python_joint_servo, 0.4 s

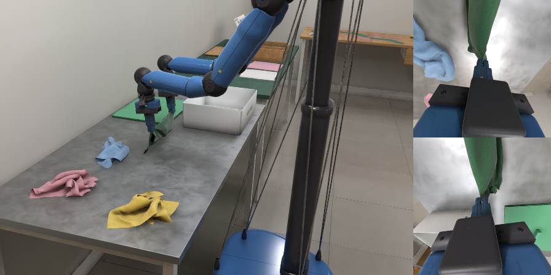R joints -10 23 70 1 -102 -79, 535 -126 922, -15 0 -99, 99 -1 -15, 3. L joints -11 23 69 2 -101 -79, 536 121 921, -14 0 -99, -99 1 14, 2. Torso joints 817. Base. Camera -140 1739 1612, 24 -89 -38, -96 -27 4
right.servo_j([-0.182, 0.405, 1.222, 0.024, -1.772, -1.379])
right.gripper.move(0.003)
left.servo_j([-0.190, 0.409, 1.211, 0.029, -1.762, -1.383])
left.gripper.move(0.002)
torso.move(0.817)
base.move(0.000, 0.000, 0.000)

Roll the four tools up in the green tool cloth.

right.servo_j([-0.175, 0.467, 1.091, 0.022, -1.699, -1.388])
right.gripper.move(0.006)
left.servo_j([-0.183, 0.475, 1.075, 0.028, -1.691, -1.392])
left.gripper.move(0.001)
